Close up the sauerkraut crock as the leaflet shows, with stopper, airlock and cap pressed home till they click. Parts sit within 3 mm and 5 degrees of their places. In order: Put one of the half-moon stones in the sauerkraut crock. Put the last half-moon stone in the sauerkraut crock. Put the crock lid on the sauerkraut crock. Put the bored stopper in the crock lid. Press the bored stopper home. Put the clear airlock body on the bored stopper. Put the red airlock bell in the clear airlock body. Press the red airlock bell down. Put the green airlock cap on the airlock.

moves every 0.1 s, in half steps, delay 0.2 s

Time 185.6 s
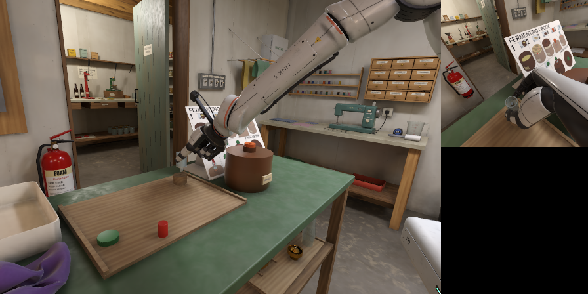C514 R470555438432571516522500597016t522540676i522593678m509562597r486557586l470557578e585451359

R587440509498520499500m500500496r499501496l500501497
R593450511498522499500
R597456512501522498500m500502498r499502498l500501498
R599462513501522498500
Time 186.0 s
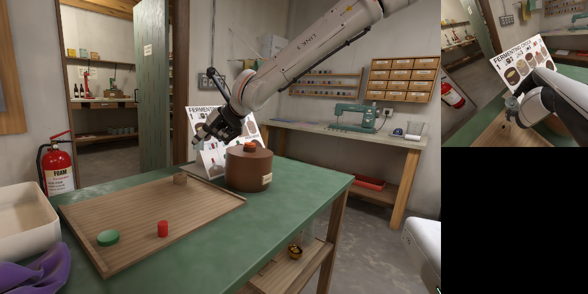C514 R486540440434571524535500594016t522540676i521593678m509562592r486559582l469558574e598442353

R603466512499522497500
R601470512499522497500
R597474512501520498500
R583484510500516500500
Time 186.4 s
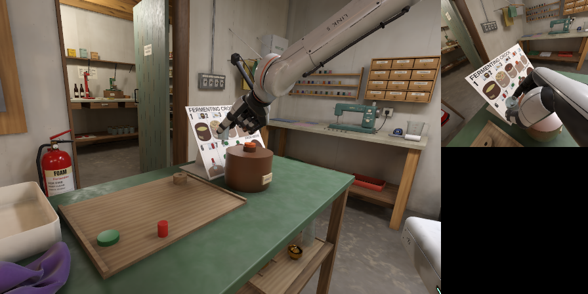C514 R504532443438571533548500588017t522540676i521593678m510564590r485560580l469559572e611436347

R568494509500512500500
R544504508499508497500
R526510504
R510508501
